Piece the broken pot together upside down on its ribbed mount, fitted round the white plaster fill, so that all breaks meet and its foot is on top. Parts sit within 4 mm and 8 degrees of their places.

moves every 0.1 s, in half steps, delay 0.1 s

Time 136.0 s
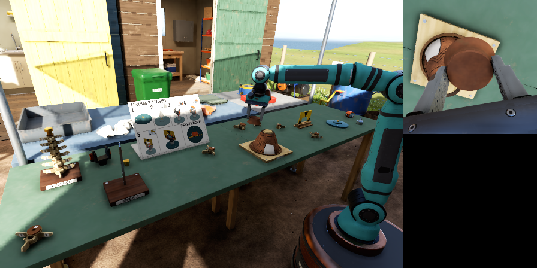C524 R579599524499600499416499554056

R580542523500534498500
R540534517500514498500
R519520508
hold
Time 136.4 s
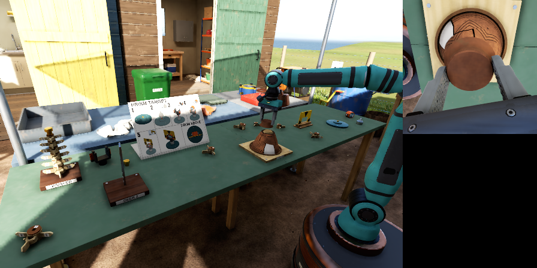C524 R592605528499600499428500570056

R504498500
hold
hold
R506508505
R511518507
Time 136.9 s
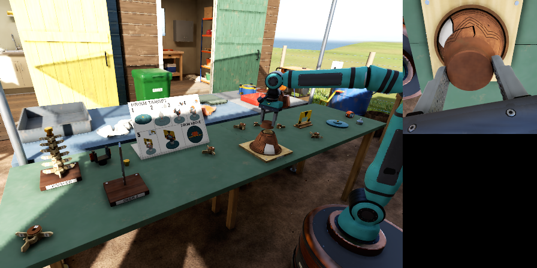C524 R592606528500600499428500570056

R517526512500500498500
R521528514
R521526514
R517520514
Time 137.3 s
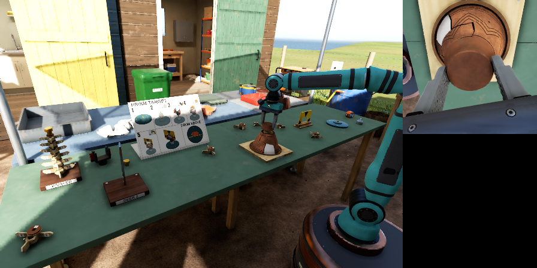C524 R594610530500600499428501570056

R511516509
R508514505
R504512500
R502510498
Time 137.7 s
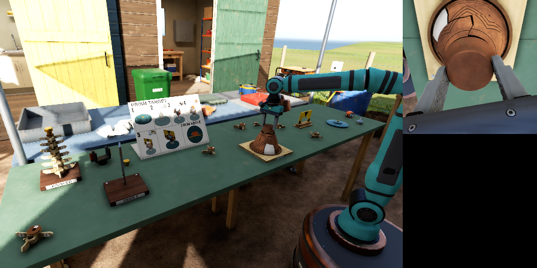C524 R596613532501600499428501570056

hold
R502502500500500500510
R502498500
hold
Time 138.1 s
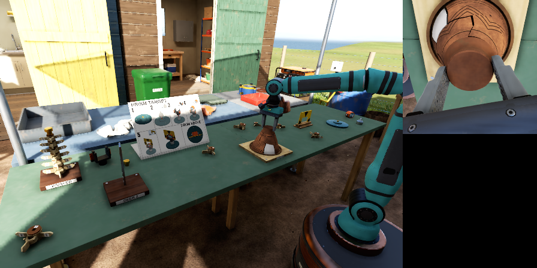C524 R596614531501600499428501570066

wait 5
R502498496
hold
hold
hold
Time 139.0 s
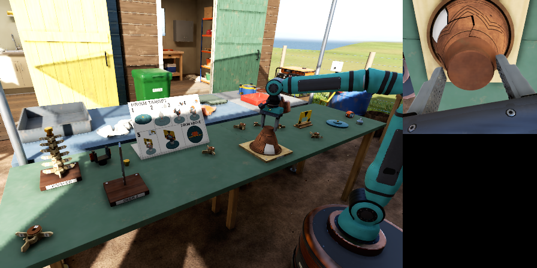C524 R596614531501600499428501570066

hold
R500472500
R500442500500500502540
R504400502495500508540
R512370503488500517536
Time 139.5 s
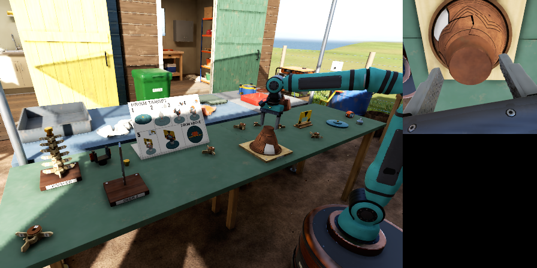C524 R596607531500600499428501570095

R519354508476500534500
R523356511468500549500
R523376513470500551500
R519404510479500544500
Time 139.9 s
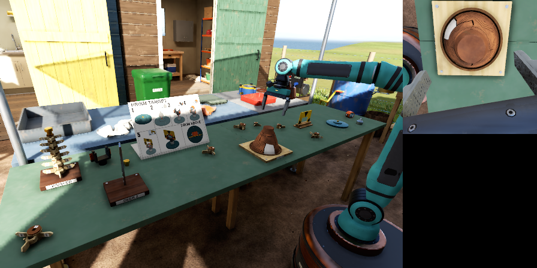C524 R599585533478596484429496570110

R511442507487500529500
R506470503494500515500
hold
hold
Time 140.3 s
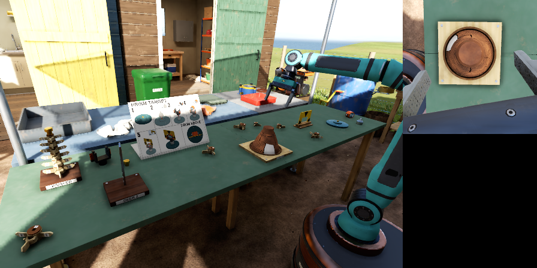C524 R600578534467592479430491571110

hold
hold
hold
hold
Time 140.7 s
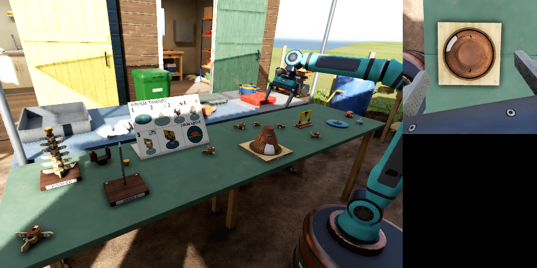C524 R600578534467592479430491571110

hold
hold
hold
hold
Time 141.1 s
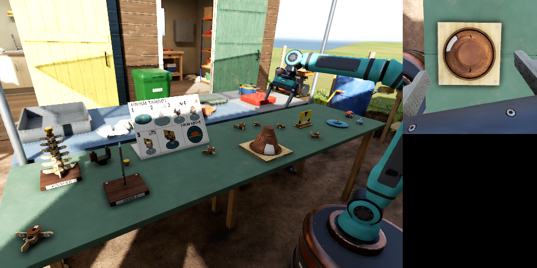C524 R600578534467592479430491571110

done
